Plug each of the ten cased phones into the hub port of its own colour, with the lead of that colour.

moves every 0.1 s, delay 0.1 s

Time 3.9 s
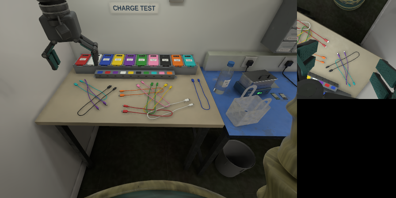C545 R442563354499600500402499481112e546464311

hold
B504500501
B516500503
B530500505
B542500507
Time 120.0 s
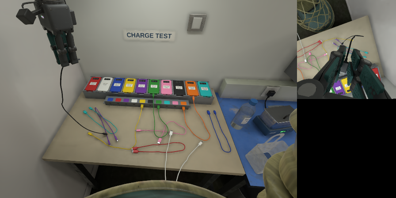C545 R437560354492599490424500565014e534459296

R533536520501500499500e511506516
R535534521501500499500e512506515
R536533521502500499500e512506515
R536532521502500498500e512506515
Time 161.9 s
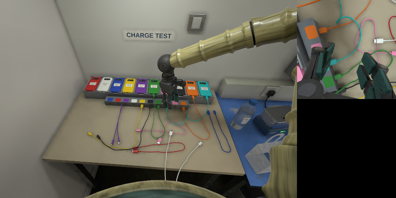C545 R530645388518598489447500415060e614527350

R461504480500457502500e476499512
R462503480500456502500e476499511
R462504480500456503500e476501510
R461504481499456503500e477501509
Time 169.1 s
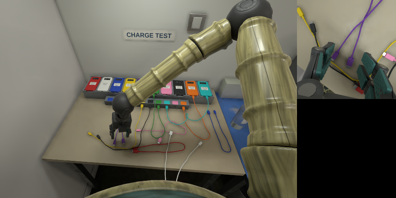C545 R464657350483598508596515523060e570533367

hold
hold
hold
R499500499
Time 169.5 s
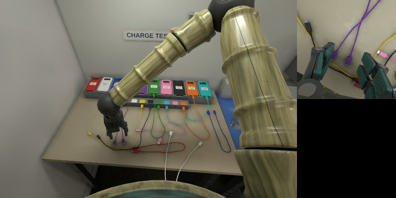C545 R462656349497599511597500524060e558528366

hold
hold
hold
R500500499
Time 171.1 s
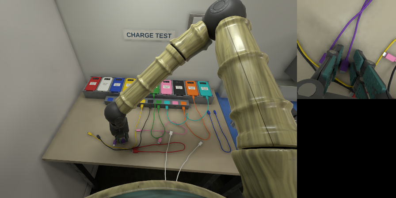C545 R466668349497599511597500524025e557535369

R500502500500500500490
R500502500500500500475
hold
hold
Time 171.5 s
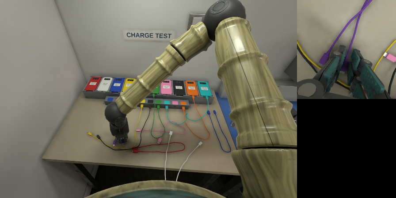C545 R466668349497599511597501523015e557536369

hold
hold
R500492500
R500481500e505487495
R500466500e510478491
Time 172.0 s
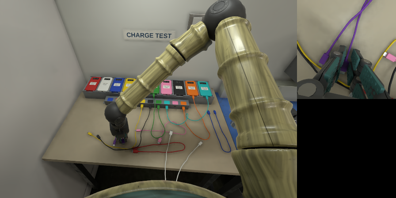C545 R466666349497599511597501524014e558533368

R499455500500502499500e513470488
R496448500500508499500e512469486
R494448500500516500500e508469485
R493452501500523500500e503470485
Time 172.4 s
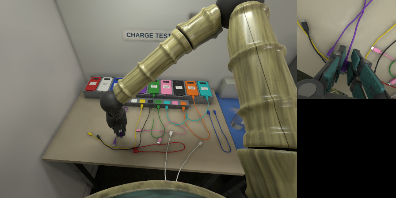C545 R465646350498599512599500515014e564519362

R491456501500528500500e497472485
R491461501500530500500e494474486
R491464501500531499500e492475486
R490467501500531500500e491477486
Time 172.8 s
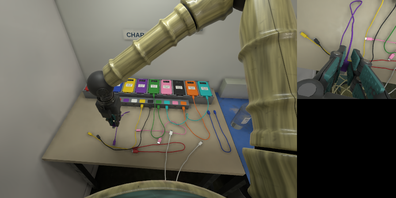C545 R462630350502599512598501479014e563510357

R491469500500530500500e491479486
R491470501500530500500e491479486
R491471501500530500500e490480486
R490472501500530499500e489481486
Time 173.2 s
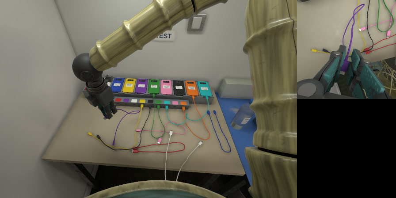C545 R458614350507599509574500433014e558498350

R490473500500530499500e489481485
R490474500500530500500e490481484
R490475501500531500500e491482484
R490475501500531500500e490483484
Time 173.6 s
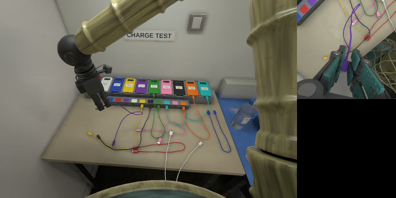C545 R455604350511599505542500409014e555492344

R490475501501530500500e491483484
R490475500501530500500e491483484
R490476500500530500500
R489476501500530500500
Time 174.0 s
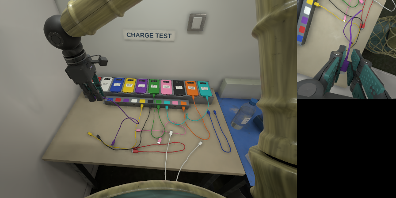C545 R450591351512599499490500400014e550483335

R489476501500530500500
R489476500500530500500e491485482
R489475500500530500500e492486483
R489475501500530500500e491486481
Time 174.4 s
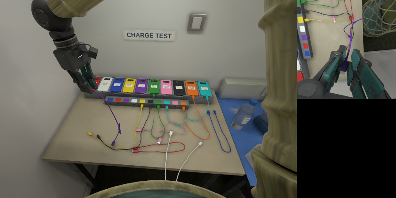C545 R445582351510599494452500412014e546477329

R488475501500530500500e490486480
R488475501500530500500e490486479
R488474501501530500500e489485478
R488474501501531500500e490486477
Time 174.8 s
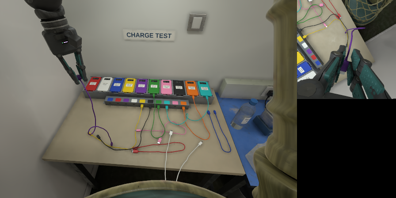C545 R440571351507599490418500443014e542471320

R487472500500531500500
R487471501500530500500
R486470501500530500500
R485469501500530500500
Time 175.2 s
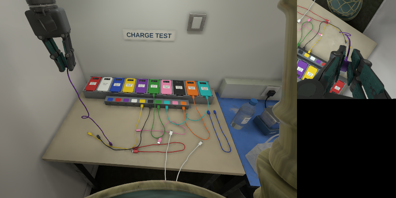C545 R435559352502599488401500486014e537465310

R485467501501530500500e486489475
R483463501501530500500
R482460501500529501500
R480458501500523501500
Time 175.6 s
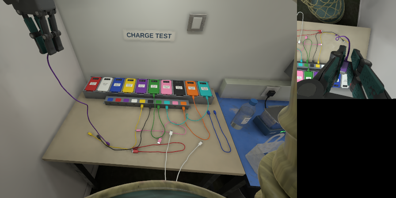C545 R427542352496599489407500537014e528459295

R480458501500516500500
R484466502500508500500
R490477501
R496489501
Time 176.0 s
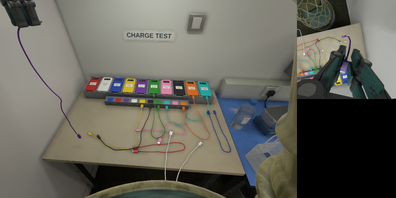C545 R420527353493599490417500556014e522459291

R499497500e500502503
Re502501503
hold
hold
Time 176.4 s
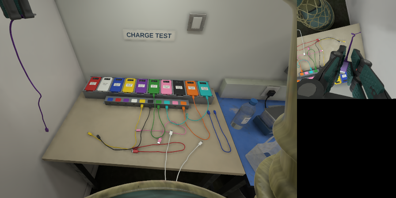C545 R419524353493599490417500555014e521459291

hold
hold
R501500501
hold
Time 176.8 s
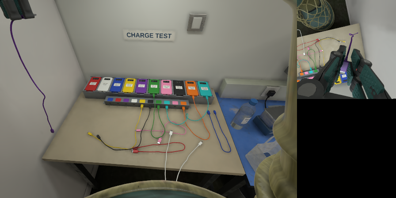C545 R419524353493599490417500555014e522459291

hold
hold
hold
hold
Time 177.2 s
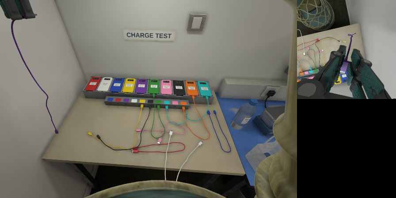C545 R419524353493599490417500555014e522459291

hold
hold
hold
hold
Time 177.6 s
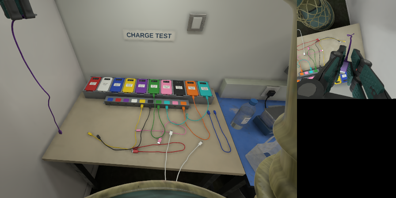C545 R419524353493599490417500555014e522459291

hold
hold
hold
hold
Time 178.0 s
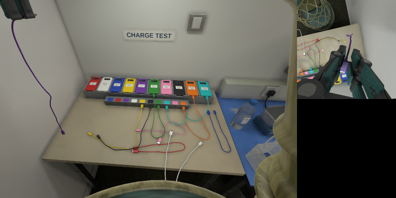C545 R419524353493599490417500555014e522459291

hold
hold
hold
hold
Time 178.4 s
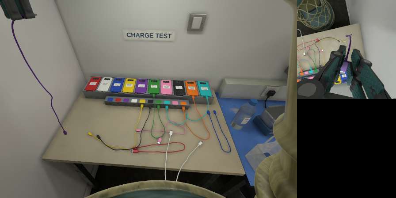C545 R419524353493599490417500555014e522459291

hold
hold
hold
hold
